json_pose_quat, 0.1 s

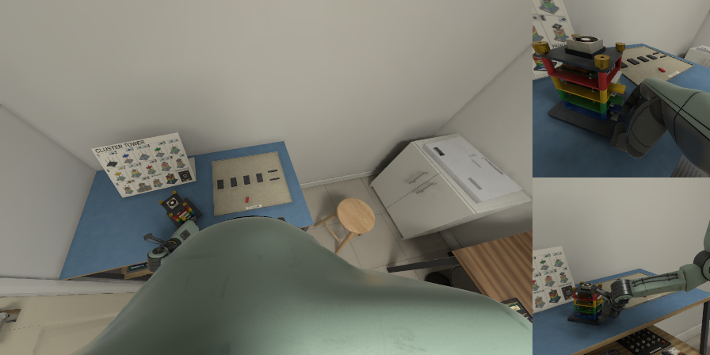R 442 334 18, 38 27 -88, 57 -82 0, 8, tips 22 37 128, 24 76 130, 8 53 89, -13 48 79. Base. Camera 96 -14 941, 52 -11 -85, -20 -98 0
{"arm": {"position": [0.442, 0.334, 0.018], "rotation": [0.074, -0.926, -0.291, -0.230], "gripper": 0.008, "thumb": [0.022, 0.037, 0.128], "index": [0.024, 0.076, 0.130], "middle": [0.008, 0.053, 0.089], "ring": [-0.013, 0.048, 0.079]}, "base": [0.000, 0.000, 0.000]}

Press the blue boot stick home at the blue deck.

{"arm": {"position": [0.446, 0.339, 0.019], "rotation": [0.076, -0.925, -0.292, -0.232], "gripper": 0.009, "index": [0.023, 0.077, 0.130], "middle": [0.008, 0.052, 0.089]}}
